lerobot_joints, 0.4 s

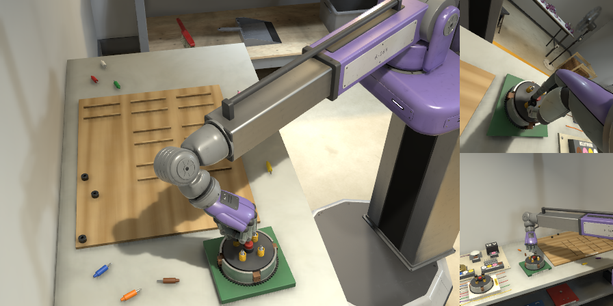R joints -16 86 262 28 -111 -129, 658 250 952, 0 0 -100, -86 51 0, 4, tips 15 31 123, 15 65 123, 6 36 87, -8 31 78, -18 32 70. Torso joints 705. Base. Camera 997 916 1847, -32 -67 -67, -90 43 0
{"j1.pos": -16.2, "j2.pos": 86.0, "j3.pos": 261.7, "j4.pos": 27.8, "j5.pos": -111.0, "j6.pos": -129.1, "grip.pos": 5, "thumb_x.pos": 14.5, "thumb_y.pos": 31.5, "thumb_z.pos": 122.6, "index_x.pos": 15.5, "index_y.pos": 65.4, "index_z.pos": 122.5, "middle_x.pos": 5.9, "middle_y.pos": 36.3, "middle_z.pos": 87.2, "ring_x.pos": -8.4, "ring_y.pos": 31.3, "ring_z.pos": 78.4, "little_x.pos": -18.2, "little_y.pos": 32.3, "little_z.pos": 70.4, "t1.pos": 704.8, "forward.pos": 0.0, "left.pos": 0.0, "turn_left.pos": 0.0}

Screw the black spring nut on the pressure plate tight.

{"j1.pos": -15.5, "j2.pos": 85.9, "j3.pos": 253.8, "j4.pos": 30.1, "j5.pos": -108.1, "j6.pos": -123.7, "grip.pos": 5, "thumb_x.pos": 14.7, "thumb_y.pos": 29.9, "thumb_z.pos": 122.2, "index_x.pos": 15.5, "index_y.pos": 64.3, "index_z.pos": 123.0, "middle_x.pos": 5.9, "middle_y.pos": 36.2, "middle_z.pos": 87.2, "ring_x.pos": -8.5, "ring_y.pos": 31.2, "ring_z.pos": 78.0, "little_x.pos": -17.8, "little_y.pos": 32.5, "little_z.pos": 70.5, "t1.pos": 704.8, "forward.pos": 0.0, "left.pos": -0.1, "turn_left.pos": 0.0}
